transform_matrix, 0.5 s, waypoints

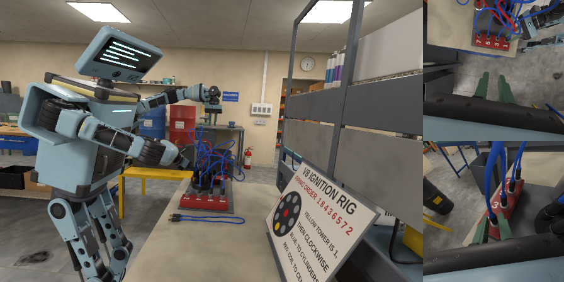R 442 230 86, 66 48 -57, 59 -81 0, 21. L 517 401 351, -1 -26 -96, -100 7 -1, 21. Base. Camera 610 -932 455, -7 98 -16, 100 8 5
right matrix: 0.467 0.586 0.663 0.442 0.335 -0.811 0.480 0.230 0.818 -0.002 -0.575 0.086; gripper: 0.021
left matrix: -0.067 -0.998 -0.008 0.517 -0.962 0.067 -0.264 0.401 0.264 -0.010 -0.964 0.351; gripper: 0.021
base: 0.000 0.000 0.000

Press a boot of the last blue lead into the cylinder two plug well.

right matrix: 0.465 0.586 0.664 0.425 0.336 -0.811 0.479 0.216 0.819 0.000 -0.574 0.100
left matrix: -0.067 -0.998 -0.009 0.517 -0.962 0.067 -0.264 0.401 0.264 -0.009 -0.964 0.351
